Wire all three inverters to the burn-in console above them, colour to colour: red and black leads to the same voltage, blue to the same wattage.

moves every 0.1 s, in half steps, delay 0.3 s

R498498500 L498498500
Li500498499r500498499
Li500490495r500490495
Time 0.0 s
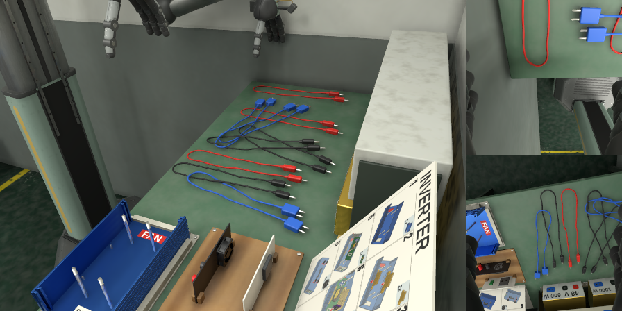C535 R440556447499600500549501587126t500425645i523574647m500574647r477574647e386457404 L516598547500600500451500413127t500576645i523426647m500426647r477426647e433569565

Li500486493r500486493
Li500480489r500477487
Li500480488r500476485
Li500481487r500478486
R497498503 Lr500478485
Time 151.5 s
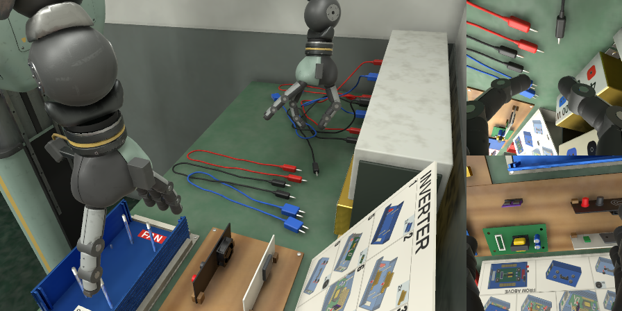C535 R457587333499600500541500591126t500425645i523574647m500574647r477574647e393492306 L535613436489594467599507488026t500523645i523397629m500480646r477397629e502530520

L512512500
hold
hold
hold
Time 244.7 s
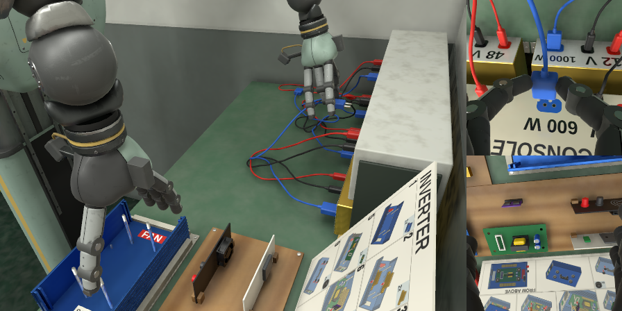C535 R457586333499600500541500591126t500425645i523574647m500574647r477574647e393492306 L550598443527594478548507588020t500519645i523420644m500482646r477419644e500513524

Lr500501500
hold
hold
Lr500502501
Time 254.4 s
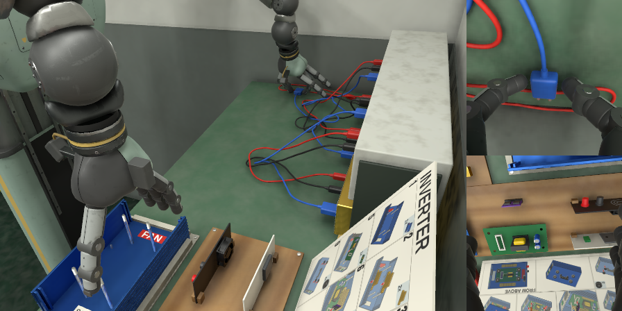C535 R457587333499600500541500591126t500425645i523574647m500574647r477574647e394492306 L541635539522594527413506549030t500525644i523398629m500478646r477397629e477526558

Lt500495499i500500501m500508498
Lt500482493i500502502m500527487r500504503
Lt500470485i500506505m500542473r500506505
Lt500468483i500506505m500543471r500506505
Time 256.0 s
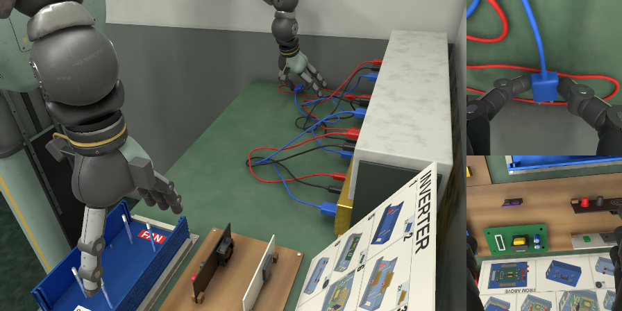C535 R458587333499600500541501591126t500425645i523574647m500574647r477574647e394492306 L541630538523594527414507550021t500521644i523418643m500482646r477416643e474525560

L468468446500528500500t500477490m500536480r500503501
L473476451500534500500t500482493i500502501m500529486r500505502
L471480454500536502500t500486495i500501501m500524489r500506503
L469478452500534500500
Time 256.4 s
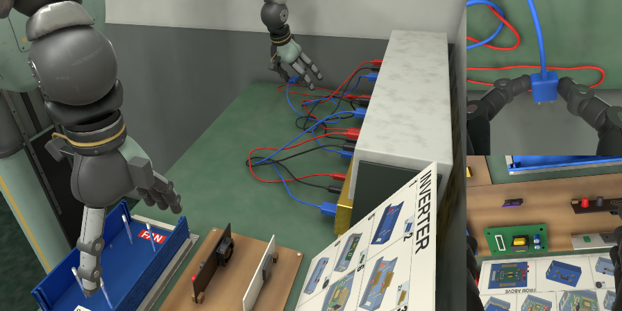C535 R457587333499600500541500591126t500425645i523574647m500574647r477574647e394492306 L534619527527594522424507564021t500520644i523423645m500482646r477417643e470523563

L468478448500534500500i500499500
L468478446500536500500
L468478448500536500500
L468476448500536500500
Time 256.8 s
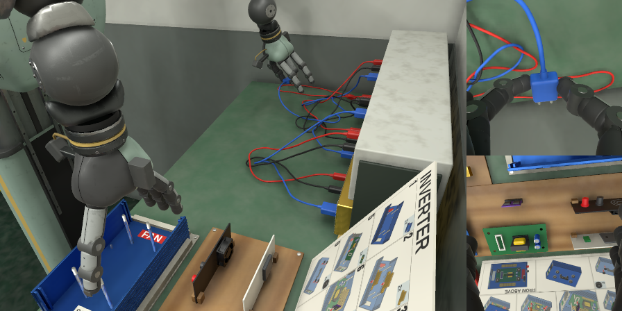C535 R458587333499600500541501591126t500425645i523574647m500574647r477574647e394492306 L528615516532594515443507582021t500521644i523423646m500482646r477423645e468523565

L468478448500536500500
L470478446500536500500
L473478439500536500500e520490485
L476478429500536500500e535484475
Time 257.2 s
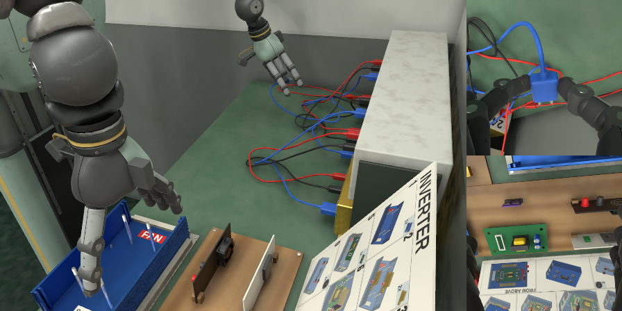C535 R458587333499600500541500591126t500425645i523574647m500574647r477574647e394492306 L522610504535594506467506594021t500521644i523423646m500482646r477423646e468523565

L480478416500534502500e549484461
L484478403498534502500e563480446
L487478397498534500500
L489478396500534500500
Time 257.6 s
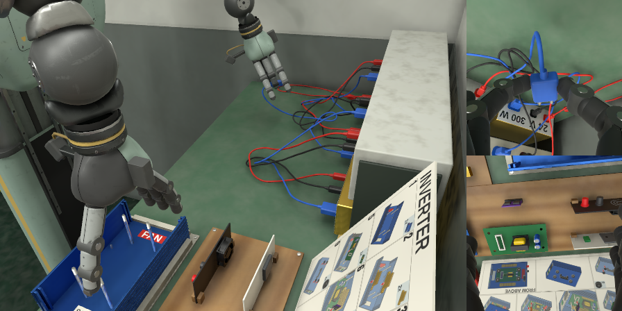C535 R457587333499600500541501591126t500425645i523574647m500574647r477574647e394492306 L516606490535594497493506600021t500521644i523423646m500482646r477423646e475520560

L487478397500534500500
L489478396498534500500
L489478396498536500500e549476420
L491480398500534500500
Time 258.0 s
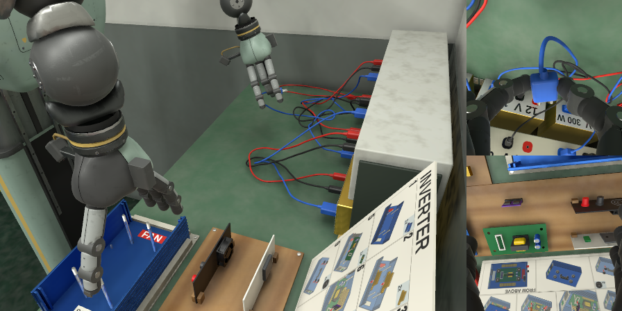C535 R458587333499600500541501591126t500425645i523574647m500574647r477574647e394492306 L514601468532594488519506598021t500521644i523423646m500482646r477423646e488516546

L497484395498526500500
L504490398498514500500t500486495r500499499
L509494398
L513496395500502500500
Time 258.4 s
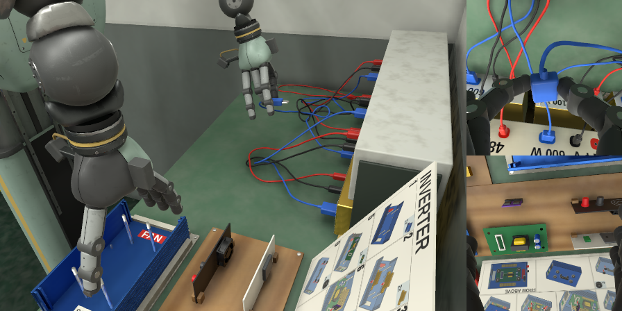C535 R457587333499600500541501591126t500425645i523574647m500574647r477574647e394492306 L513597445528594480543506590021t500521644i523423646m500482646r477423646e498511528

L513500397500502500500e521492396
L513500397
L520500398498502498500t500484494m500527487
L527502405t500480492m500531484
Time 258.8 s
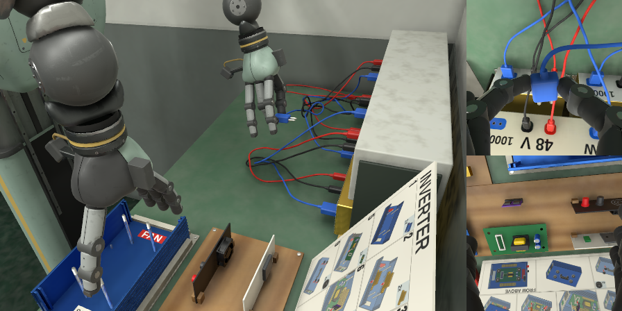C535 R458587333499600500541501591126t500425645i523574647m500574647r477574647e393492306 L515597422527594479547506588021t500521644i523423646m500482646r477422645e505510505

L541508421t500484494i500501500m500526487r500501501
L554514442t500480492m500531484
L552514466t500477490i500500499m500535480
L538510482t500474488m500539476
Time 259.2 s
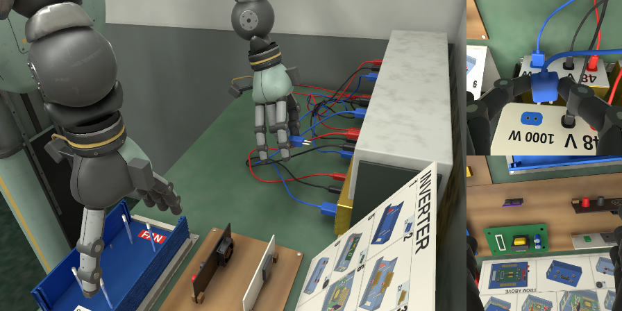C535 R457587333499600500541500591126t500425645i523574647m500574647r477574647e393492306 L521598401527594478548507587021t500521644i523423646m500483646r477422645e506511486

L521504493t500471485m500543471
Lt500468483i500499500m500546467r500499499
hold
L498498502500500500500
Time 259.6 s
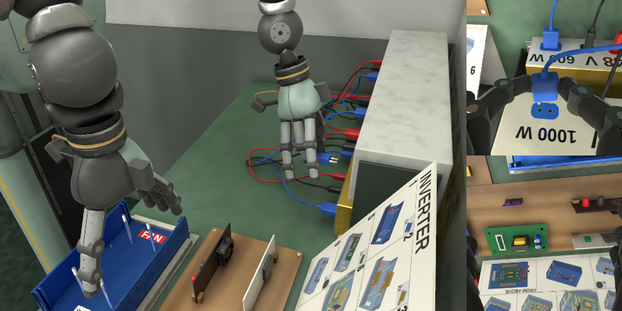C535 R457587333499600500541500591126t500425645i523574647m500574647r477574647e393492306 L531601393527594478548507587020t500521644i523423645m500483646r477423646e505514480

hold
hold
hold
hold
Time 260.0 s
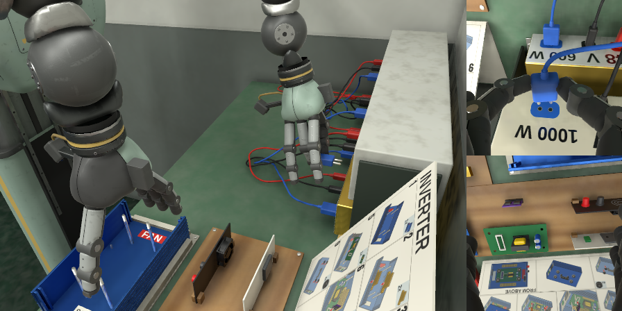C535 R457587333499600500541500591126t500425645i523574647m500574647r477574647e393492306 L531601393527594478548507587020t500520644i523422645m500483646r477422645e505513480

L497498505
hold
Lt500473487i500502501m500541474r500502501
Lt500479491i500505502m500534481r500505502
Lt500485495i500505502m500526488
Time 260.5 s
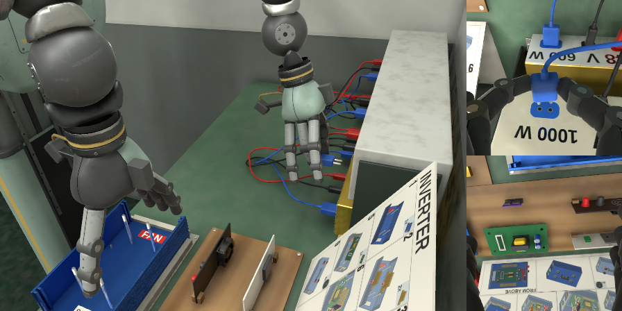C535 R457587333499600500541500591126t500425645i523574647m500574647r477574647e393492306 L531601394527594478548507587020t500520643i523422645m500483646r477422645e505514481

Lt500486495i500502501m500524489r500502501
L502500500504500497500i500498499r500499500e497494478
L507502495513500494500
L513502490519500491500t500483494i500497499m500526487r500497499
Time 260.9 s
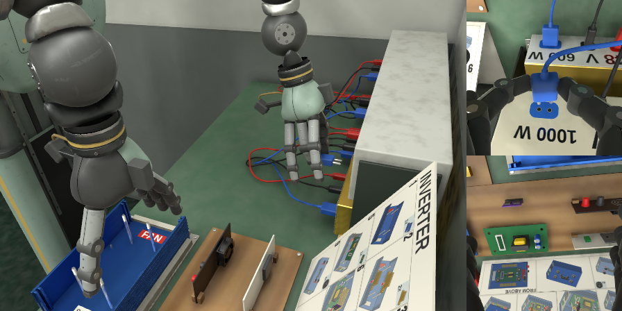C535 R457587333499600500541500591126t500425645i523574647m500574647r477574647e393492306 L531601394527594478548507587021t500521644i523427647m500483646r477426646e505514481

L514504486521500491500
L514504488515500494500t500480492m500531484
L511500492t500476490m500535480
L510498501t500473488m500539476
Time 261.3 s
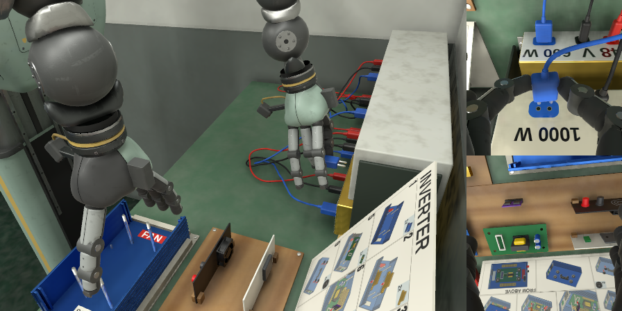C535 R457587333499600500541500591126t500425645i523574647m500574647r477574647e393492306 L534602392532594489548494587021t500521644i523423646m500483646r477424646e503511469

L508498503t500478491i500501500m500532482r500501500
L506498499t500485494i500502501m500524488r500502501
L506498497t500486495i500501500m500523489r500501500
hold
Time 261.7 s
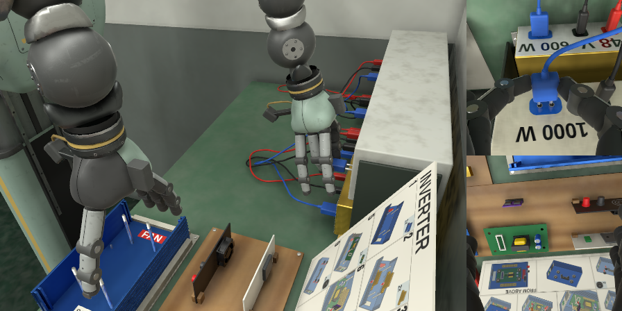C535 R457587333499600500541500591126t500425645i523574647m500574647r477574647e393492306 L537602391533594492548491587020t500521644i523423646m500483646r477423646e502512466

L502498500t500482493i500499499m500528486r500499499
Lt500478491i500498499m500533482r500498499
Lt500475489m500537478
Lt500472487m500541474
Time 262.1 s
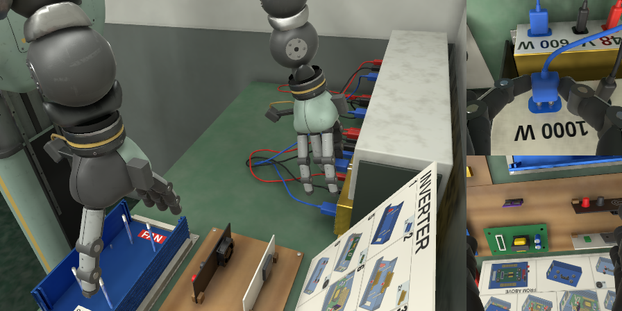C535 R457587333499600500541500591126t500425645i523574647m500574647r477574647e393492306 L537602390533594492548490587021t500521644i523424646m500483646r477424645e502512465

L506498499t500468483m500546467
L514500496
L521502493
L529502490500498498500
L529502490
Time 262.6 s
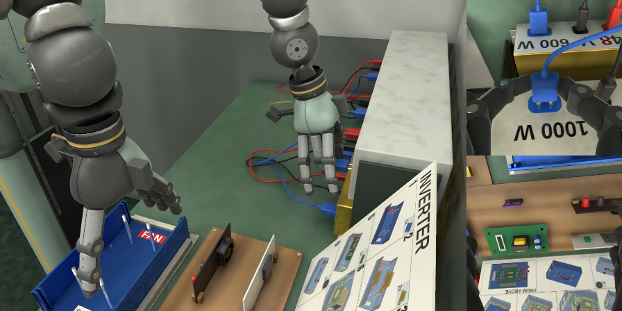C535 R457587333499600500541500591126t500425645i523574647m500574647r477574647e393492306 L538602390533594492548490587020t500520644i523423645m500483646r477423645e501512464

hold
hold
hold
hold
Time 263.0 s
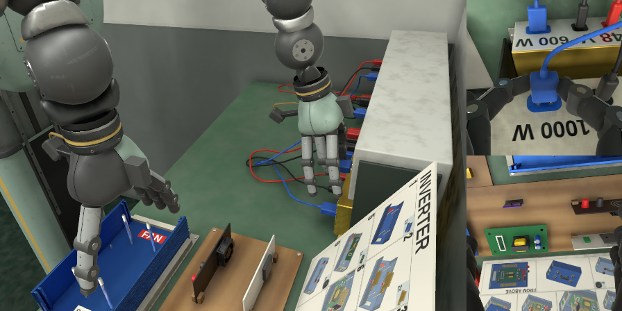C535 R456586333499600500541500591126t500425645i523574647m500574647r477574647e394492306 L539602389533594493548490587019t500519643i523423645m500483646r477423645e501513462

L525504492
L525506490
hold
hold
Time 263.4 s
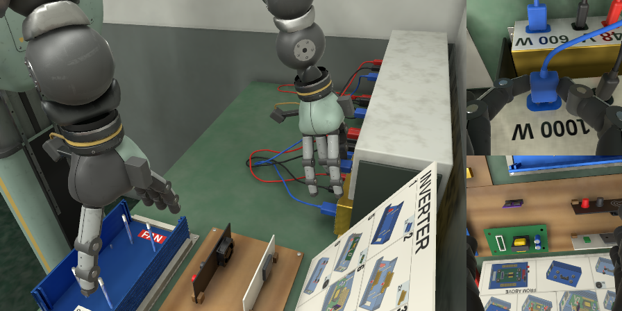C535 R457586333499600500541500591126t500425645i523574647m500574647r477574647e394492306 L539602389532594493548490587019t500519643i523423645m500483645r477423645e501513462

L529508490
L531508490
L529506488t500469483m500545469
L526504486
L527500488
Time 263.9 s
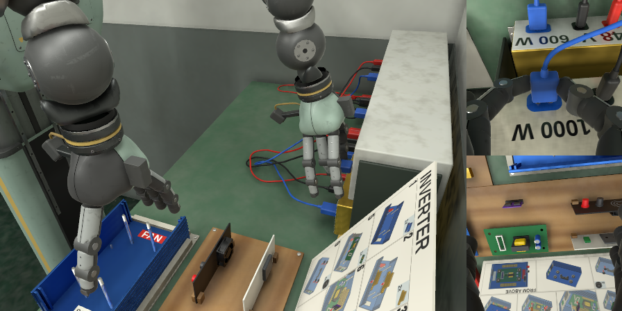C535 R457586333499600500541500591126t500425645i523574647m500574647r477574647e394492306 L540603389532594493548490587019t500520643i523423645m500483645r477423645e501513461

L527496490
L527496492
L527498494
L520504499
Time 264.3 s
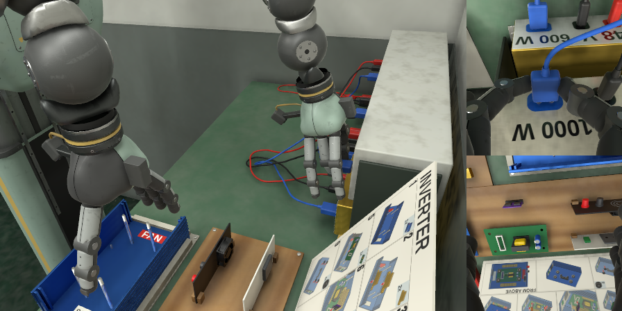C535 R457586333499600500541500591126t500425645i523574647m500574647r477574647e394492306 L540603389532594493548490587019t500520643i523423645m500484645r477423645e500513461

L520506499
L520506497
L520506495
hold
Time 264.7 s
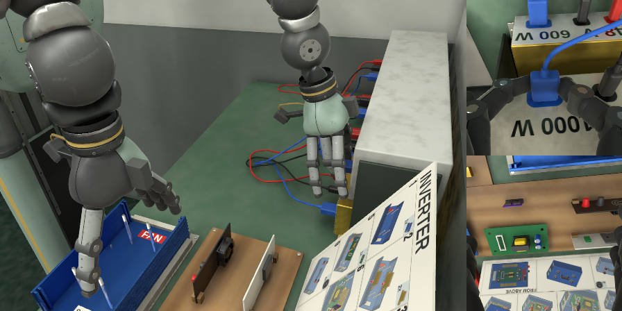C535 R457587333499600500541500591126t500425645i523574647m500574647r477574647e394492306 L541602388532594493548490587019t500520643i523423645m500483645r477423645e501513461

hold
L504502501
L493498505
L493498505
L493498505
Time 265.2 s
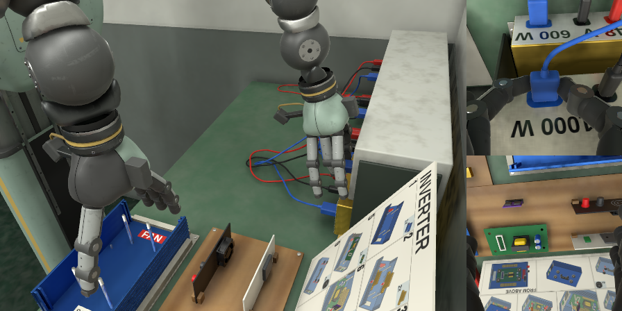C535 R457586333499600500541500591126t500425645i523574647m500574647r477574647e394492306 L541602388533594493548490587019t500520643i523423645m500483645r477423645e501513462

hold
hold
Lt500475489m500536480
Lt500491497m500514495
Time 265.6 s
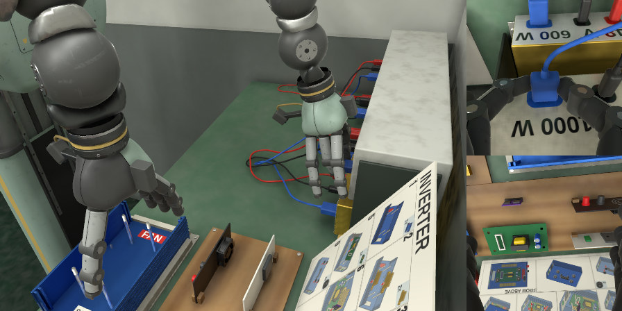C535 R458587332499600500541500591126t500425645i523574647m500574647r477574647e393492306 L540602389533594492547490588019t500520643i523423645m500483645r477423645e501513463

Lt500501500m500500501
Lm500499500
hold
Lt500500499m500500499
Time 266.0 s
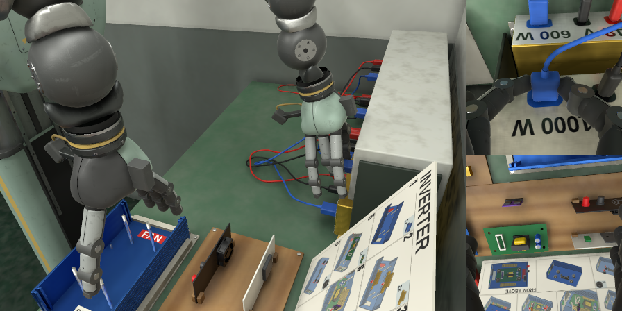C535 R457587332499600500541500591126t500425645i523574647m500574647r477574647e393492306 L540602389534594492547490587022t500522644i523423645m500482646r477423645e501513463

Lt500502499i500498499m500498499r500498499
Lm500497500
Lt500502500
Li500495498m500498500r500495498
L497494505t500501501i500488494m500497501r500486493
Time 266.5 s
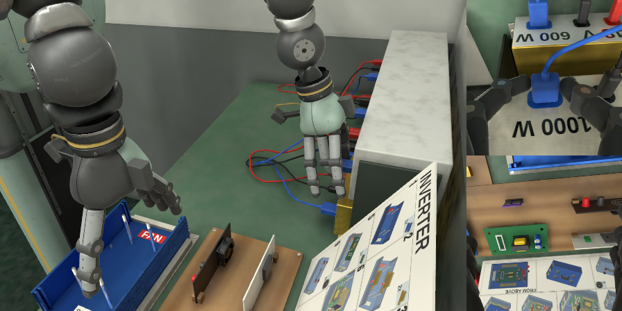C535 R457587333499600500541500591126t500425645i523574647m500574647r477574647e393492306 L540602389533594493548490587026t500524643i523422645m500480645r477422645e501513463

L491476507t500501501i500486492r500483490
L484458516t500502501i500487491m500497501r500485490e500470516
L484456545i500488491r500489492
L489464576500502502500t500501501i500491493r500493494
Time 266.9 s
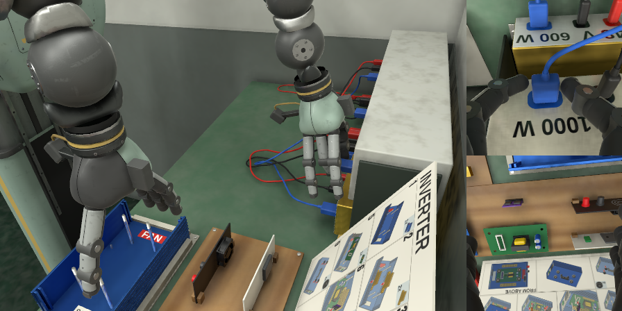C535 R457587332499600500541500591126t500425645i523574647m500574647r477574647e393492306 L539600389533594493548490587032t500525644i523412640m500477646r477410639e501512464

L496480598i500493495r500496496e513466589
L501492605500502502500e509472590
L503496607r500496496e506486594
L507496608501500504500r500496496e502498599
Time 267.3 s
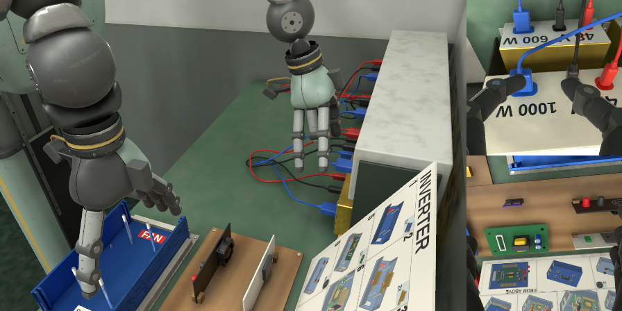C535 R457587333499600500541500591126t500425645i523574647m500574647r477574647e393492306 L537593403533594492549490587035t500527645i523399631m500475646r477401632e504504479

L517496607501502504500e496500598
L525500603
L531500603500502502500
L535500600
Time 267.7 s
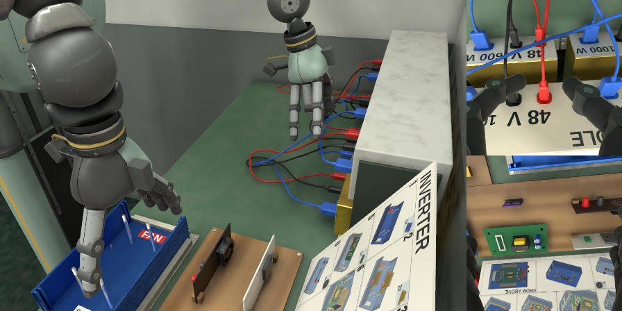C535 R457587333499600500541500591126t500425645i523574647m500574647r477574647e393492306 L539593426531595492550491586035t500527645i523398630m500475646r477402633e504502501

L537502600501500504500r500496496
L537500602e478508570
L537500602500502502500e477512564
L536498598
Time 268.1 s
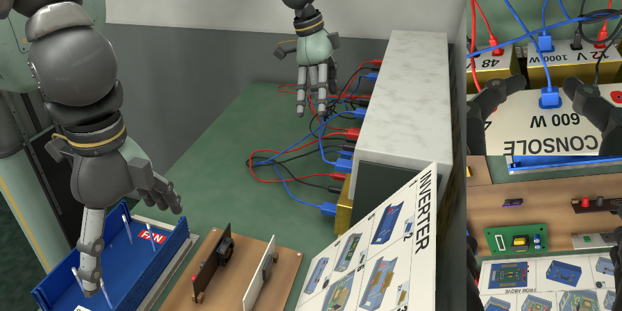C535 R457587333499600500541500591126t500425645i523574647m500574647r477574647e393492306 L546593448529595492551492586035t500527645i523398630m500475646r477402633e500504520

L535500600502500502500r500496496
L535500600502500502500
L534500598500502502500
L537500602500502502500
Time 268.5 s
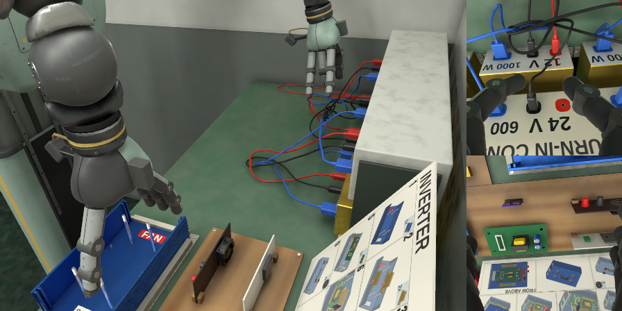C535 R457587333499600500541500591126t500425645i523574647m500574647r477574647e393492306 L555593470527596492552493585035t500527645i523398630m500475646r477402633e494507535

L534500598r500496496
L534500596500500502500e485500520
L535500600
L537500600502502502500
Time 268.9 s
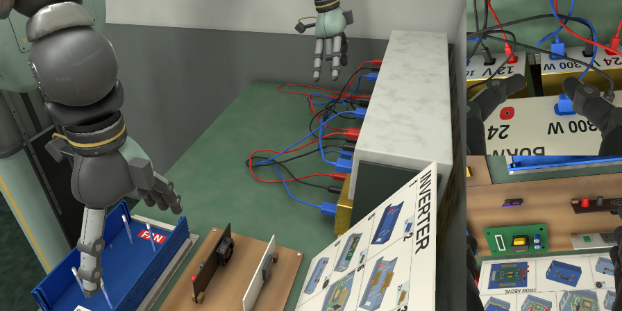C535 R457587333499600500541500591126t500425645i523574647m500574647r477574647e393492306 L563594491526596491553494584035t500527645i523398630m500475646r477403634e489510544

L534506598r500496497
L533514590500502502500
L528544569
L525572545r500496496
